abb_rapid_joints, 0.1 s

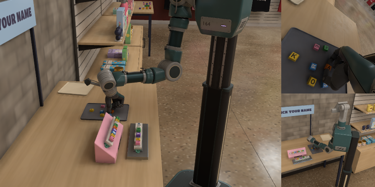R joints 11 -1 31 85 -31 -114 128, 344 -367 3, 10 3 -99, -96 -28 -10, 5, tips 18 32 107, 18 60 108, 6 44 71, -9 40 63, -21 39 56. Torso joints 860. Base. Camera 1329 456 678, -76 -51 -41, -56 83 2
MoveAbsJ [10.9,-1.4,30.7,84.7,-31.1,-113.7,127.6], vmax, fine, tool0;
g_MoveTo 5.3;
Set_thumb [18.2,31.7,106.5];
Set_index [18.3,60.4,107.9];
Set_middle [6.5,43.7,70.8];
Set_ring [-9.4,40.0,62.7];
Set_little [-20.6,38.9,56.2];
Set_torso [860.0];
Set_base [0.0,0.0,0.0];

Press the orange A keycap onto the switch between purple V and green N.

MoveAbsJ [10.8,-1.5,30.6,85.7,-31.2,-114.6,127.1], vmax, fine, tool0;
g_MoveTo 0.0;
Set_thumb [18.3,37.1,103.9];
Set_index [19.3,54.0,105.0];
Set_middle [6.5,43.6,68.6];
Set_ring [-9.5,40.1,60.4];
Set_little [-20.3,39.1,54.1];
